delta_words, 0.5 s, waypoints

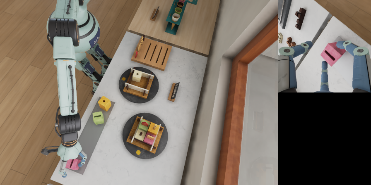R -253 837 1, -14 79 -59, 18 61 77, 69, tips 0 -42 147, 37 21 147, -37 21 146. Base. Camera 1734, 6 91 41, 100 -7 0

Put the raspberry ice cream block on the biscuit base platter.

R down 4 close 10t500500500i493496502m506497502 B500500500
